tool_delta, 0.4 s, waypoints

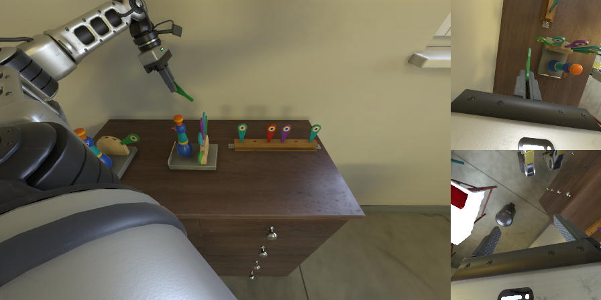R 308 93 -48, 0 100 0, -71 0 70, 110. L -167 242 546, 31 95 0, -3 1 -100, 4. Base. Head 45 44. Camera 445, 0 69 72, 100 0 0

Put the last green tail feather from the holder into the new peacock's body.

R500500500 L380578464499510501496 E499500
